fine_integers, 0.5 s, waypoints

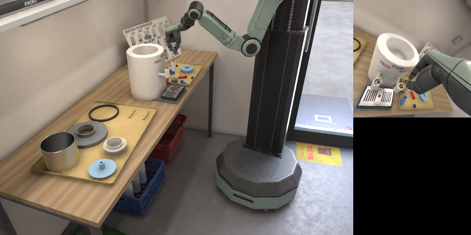R 302 -476 1073, -1 -8 -100, -19 -98 8, 2, tips 20 41 149, 21 69 151, 8 54 75, -13 51 67. Base. Camera 1676 371 1683, -71 -44 -55, -50 86 -4
30190,-47617,107281,30465,-2939,-90,187,1957,4065,14862,2146,6902,15053,843,5424,7528,-1338,5146,6733,0,0,0

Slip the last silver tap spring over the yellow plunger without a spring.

30028,-47869,106734,30414,-2909,-181,0,2040,4998,14595,2255,6024,14767,840,5332,7572,-1333,5061,6786,-20,2,3
